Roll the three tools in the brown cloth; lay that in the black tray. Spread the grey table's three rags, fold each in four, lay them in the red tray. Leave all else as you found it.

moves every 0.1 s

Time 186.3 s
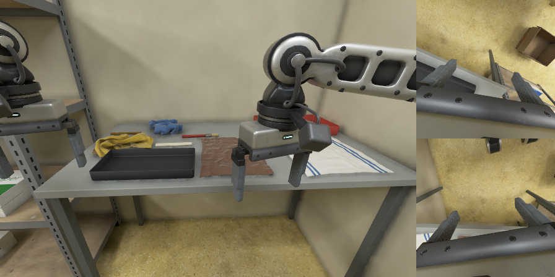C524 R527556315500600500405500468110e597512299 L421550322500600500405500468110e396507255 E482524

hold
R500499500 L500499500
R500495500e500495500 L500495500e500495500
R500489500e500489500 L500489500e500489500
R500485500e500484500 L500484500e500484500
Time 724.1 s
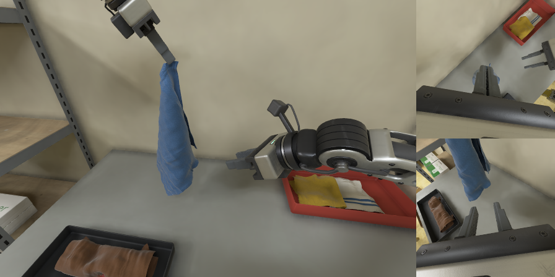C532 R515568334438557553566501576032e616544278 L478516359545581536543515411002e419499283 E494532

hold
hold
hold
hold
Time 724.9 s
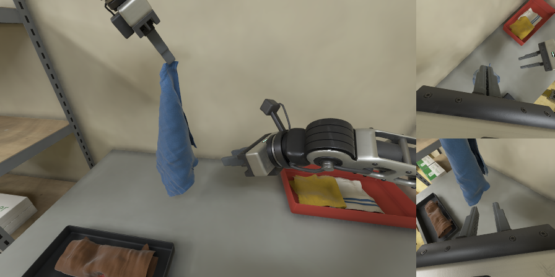C532 R511569338441557557569500572029e612546283 L478516359545581536543515411002e419499283 E494532

R483502518501508501500e478504522
R482502519502509501500
R481501520502509502500
R482502520502509502496
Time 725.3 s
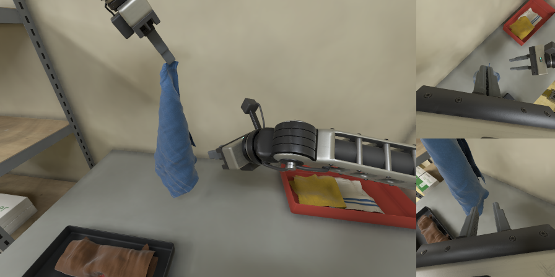C532 R504570346447554565578500563029e602549292 L478516359545581536543515411002e419500283 E494532

R483502519502508502500
R484502518502507502500
R486502515502506501500
R489501512502505501500
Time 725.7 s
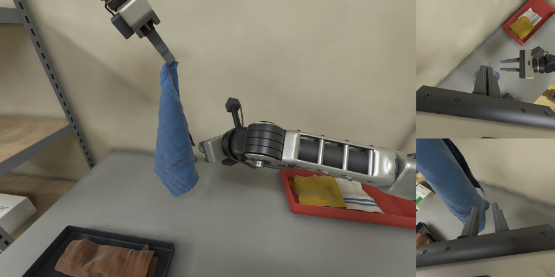C532 R497570353453551572584500554025e592552298 L478516359545581536543515411002e419500283 E494532

R493501507
R498500503501501500500
R500500500
hold
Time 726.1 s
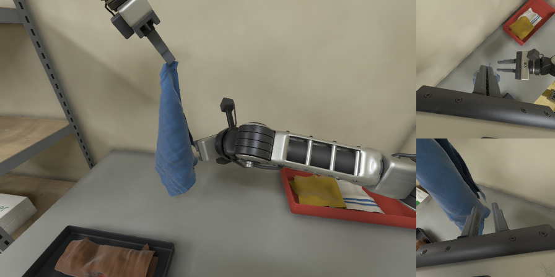C532 R495570355455550574585500552025e589553299 L478516359545581536543515411002e419500283 E494532

hold
hold
hold
hold
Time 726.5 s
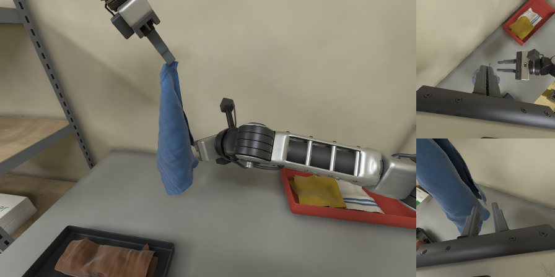C532 R495571355455550574585500552025e589553299 L478516359545581536543515411002e419500283 E494532

hold
hold
hold
R499501501502498497500
R498503502504495493500
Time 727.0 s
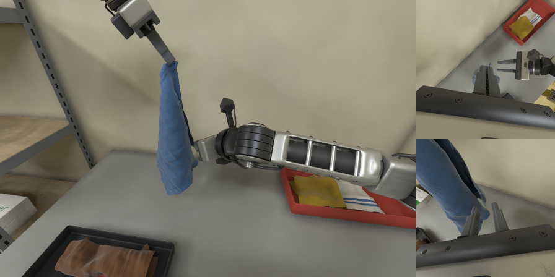C532 R495571355455550574585498553025e589553299 L478516359545581536543515411002e419500283 E494532

R496504503506493490500
R496504504507493489500
R496505504506494490500
R495505505505495492500
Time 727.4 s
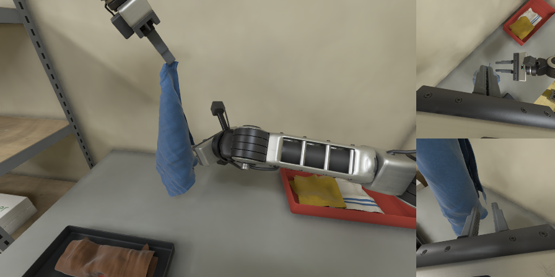C532 R493573357455550574578481560025e588552300 L478516359545581536543515411002e419500283 E494532

R495505506503496494500e497496503
R495505506502497496500e496496503
R495506507501498498500e494498503
R494506508501499499500
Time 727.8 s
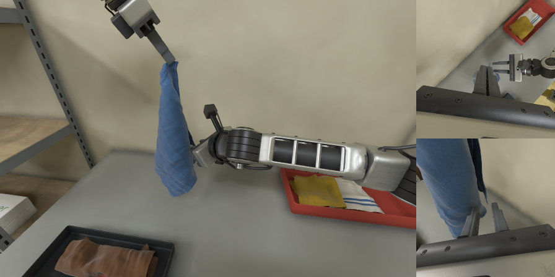C532 R491575360455550574573474563025e586550302 L478516359545581536543515411002e419500283 E494532

R495506510501499498500
R495506509501499498500
R496505508501499499500
R497504506
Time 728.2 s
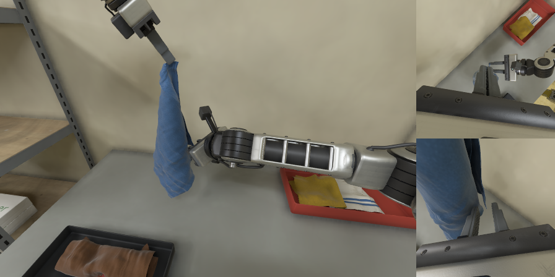C532 R489577363455550574572471563025e583551303 L478516359545581536543515411002e419500283 E494532

hold
hold
hold
R500500500
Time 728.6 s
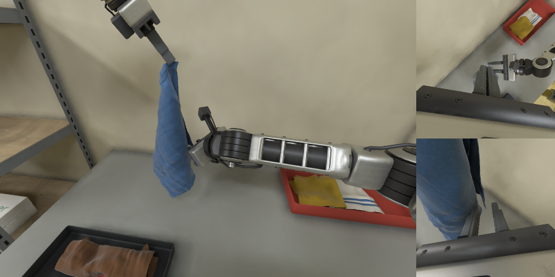C532 R489578364455550574572471563025e582551303 L478516359545581536543515411002e419500283 E494532

hold
hold
hold
hold
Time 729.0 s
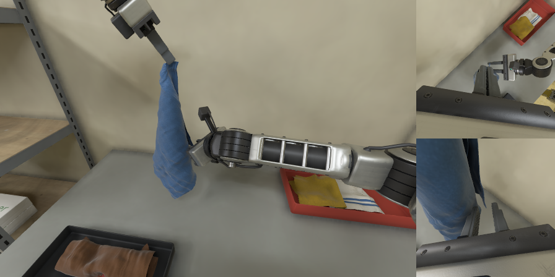C532 R489578364455550574572471563025e582551303 L478516359545581536543515411002e419500283 E494532

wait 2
R500500501
R499500503
R499500504
R499500505
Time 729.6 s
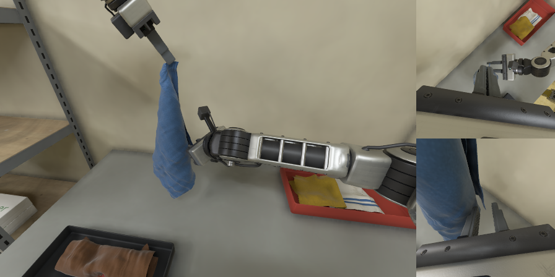C532 R488578365455550574572471563025e582551303 L478516359545581536543515411002e419500283 E494532

R500501505
R499501505
R499501504
R500500503
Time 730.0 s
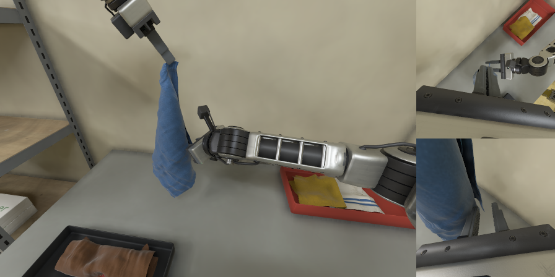C532 R488578367455550574572471563025e581551303 L478516359545581536543515411002e419500283 E494532

R500500502
hold
R500500500
hold
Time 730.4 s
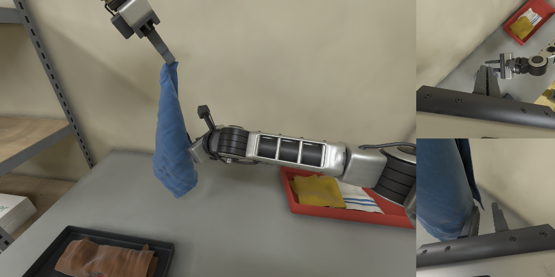C532 R488578368455550574572471563025e581551303 L478516359545581536543515411002e419500283 E494532

hold
hold
hold
hold
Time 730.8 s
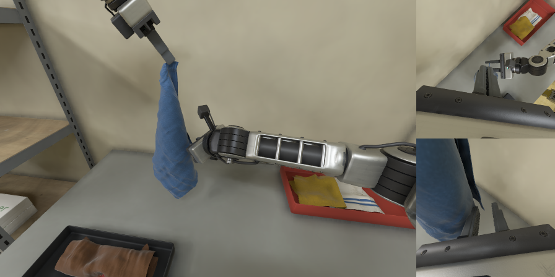C532 R488578368455550574572471563025e581551303 L478516359545581536543515411002e419500283 E494532

hold
hold
hold
hold
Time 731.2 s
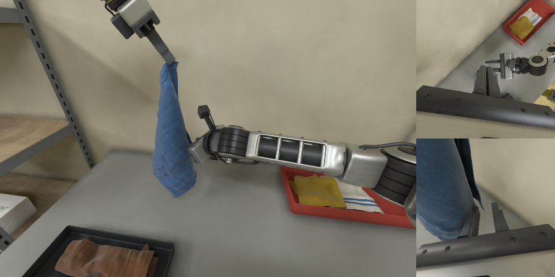C532 R488578368455550574572471563025e581551303 L478516359545581536543515411002e419500283 E494532

hold
hold
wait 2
R500500500499497500500
R499500500499494500500
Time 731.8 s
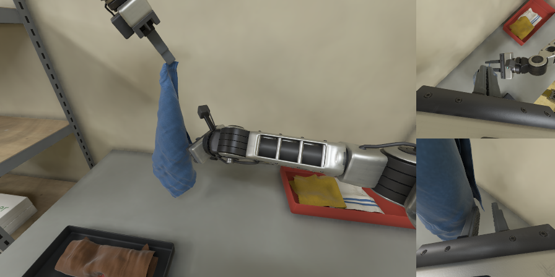C532 R488578368454551573571471565025e581551303 L478516359545581536543515411002e419500283 E494532

R499499501498492500500
R499499501498491501500
R499500501498490501500
R499501500497489501500
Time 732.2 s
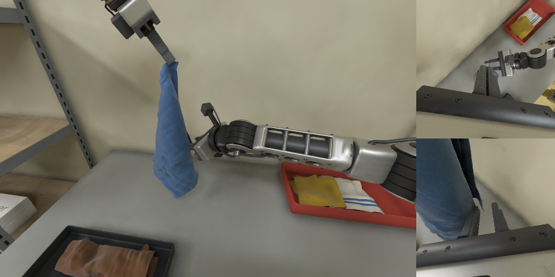C532 R488578368445552565562474574025e584549303 L478516359545581536543515411002e419500283 E494532

R498500500498489502500
R499499501498489502500
R499500501499489502500
R499499501499490503500e503489500
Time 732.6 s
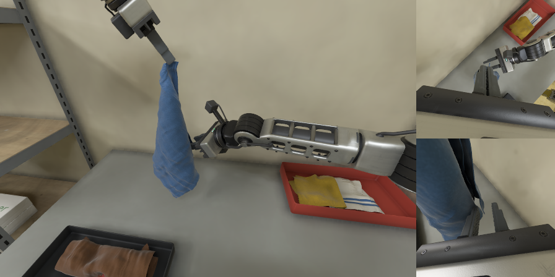C532 R487578368434552554550477584025e586545303 L478516359545581536543515411002e419500283 E494532

R499500500499492503500
R499499500500494502500
R499500500500496501500
hold
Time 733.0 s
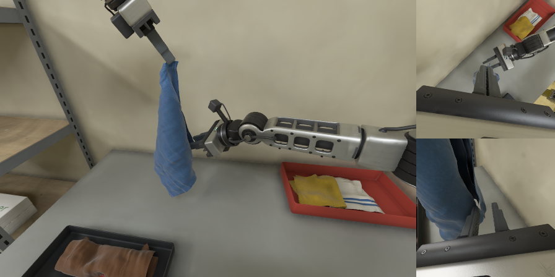C532 R487578368427550547543479588025e586543303 L478516359545581536543515411002e419499283 E494532

hold
hold
hold
hold
